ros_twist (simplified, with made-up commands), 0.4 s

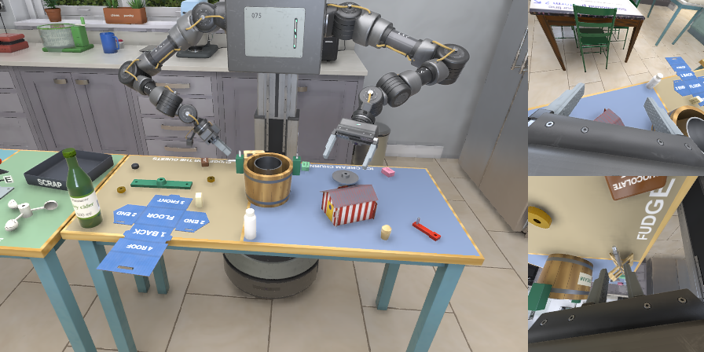R 264 -163 73, 7 73 -68, -96 -15 -26, 28. L 564 254 230, 74 -35 -57, -43 -91 0, 106. Base. Camera 1457 125 702, -85 -10 -52, -12 99 1

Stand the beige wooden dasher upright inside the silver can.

right_twist: {linear: {x: 0.000, y: 0.007, z: -0.016}, angular: {x: 0.00, y: 0.00, z: 0.00}}
right_gripper: {position: 0.028}
left_twist: {linear: {x: 0.000, y: 0.000, z: 0.000}, angular: {x: 0.00, y: 0.00, z: 0.00}}
left_gripper: {position: 0.106}
cmd_vel: {linear: {x: 0.000, y: 0.000}, angular: {z: 0.000}}
